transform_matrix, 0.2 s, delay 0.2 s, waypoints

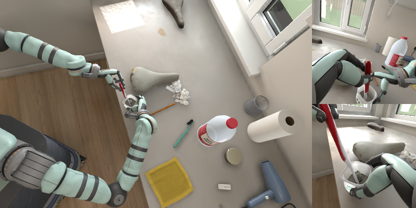R 540 -374 44, 3 64 -77, 100 -5 0, 54, tips 13 7 104, 17 73 105, 3 73 105. L 541 -316 160, -32 -83 -45, -91 40 -10, 0, tips 13 -29 104, 14 -46 106, 5 -38 53. Camera 226 -503 975, 37 3 -93, 44 -88 15
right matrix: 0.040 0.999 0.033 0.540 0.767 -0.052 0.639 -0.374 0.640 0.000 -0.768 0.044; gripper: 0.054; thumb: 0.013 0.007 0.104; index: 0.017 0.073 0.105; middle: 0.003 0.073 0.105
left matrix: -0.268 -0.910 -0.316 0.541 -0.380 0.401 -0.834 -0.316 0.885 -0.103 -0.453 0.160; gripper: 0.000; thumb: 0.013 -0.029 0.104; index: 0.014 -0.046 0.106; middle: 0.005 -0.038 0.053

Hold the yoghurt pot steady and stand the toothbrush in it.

right matrix: 0.172 0.975 0.142 0.538 0.748 -0.223 0.625 -0.374 0.641 -0.002 -0.767 0.044; gripper: 0.040; thumb: 0.013 0.012 0.104; index: 0.018 0.069 0.105; middle: 0.004 0.073 0.105
left matrix: -0.510 -0.751 -0.419 0.531 -0.294 0.610 -0.736 -0.316 0.808 -0.253 -0.532 0.159; thumb: 0.016 -0.045 0.098; index: 0.017 -0.028 0.099
